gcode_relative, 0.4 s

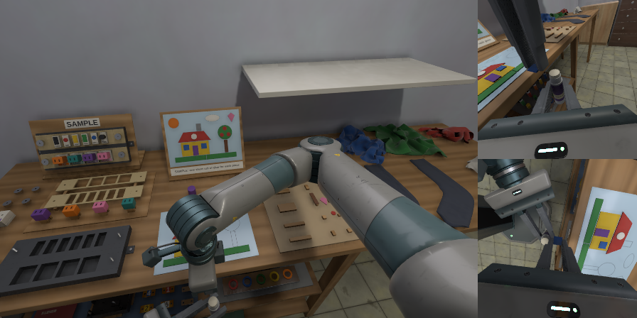R 351 14 848, 0 0 -100, 100 -1 0, 21. L 320 2 776, 42 -80 -42, -88 -47 0, 27. Base. Head -12 39. Camera 138 -16 1405, 76 -16 -63, -21 -98 0

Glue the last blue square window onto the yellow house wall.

T1 G91 G1 X81.6 Y38.5 Z-9.8 A0.2 B0.3 C-0.5 S13.0
T2 G91 G1 X0.0 Y0.0 Z0.0 A0.0 B0.0 C0.0 S0.3
